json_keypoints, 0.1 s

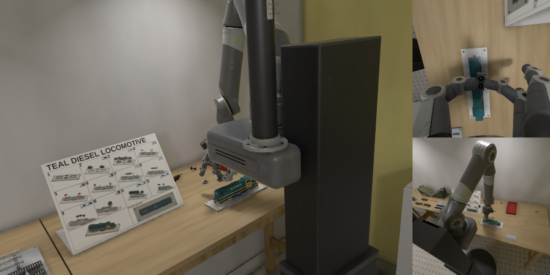R 408 -39 92, 2 17 -99, 100 -3 1, 9, tips 0 -18 158, 30 95 176, 0 15 160, -30 94 176. Base. Camera -531 580 596, 82 -50 -29, -54 -84 -9
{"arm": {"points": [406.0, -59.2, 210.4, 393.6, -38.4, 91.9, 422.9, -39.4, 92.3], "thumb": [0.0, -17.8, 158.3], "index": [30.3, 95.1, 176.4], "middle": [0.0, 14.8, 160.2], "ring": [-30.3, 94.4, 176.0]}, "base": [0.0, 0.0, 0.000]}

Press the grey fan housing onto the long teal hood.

{"arm": {"points": [395.6, -44.9, 197.1, 384.6, -24.8, 78.9, 404.6, -23.2, 79.0], "thumb": [0.0, -11.2, 154.9], "index": [30.3, 94.7, 176.6], "middle": [0.0, 5.1, 155.0], "ring": [-30.3, 94.3, 176.1]}}
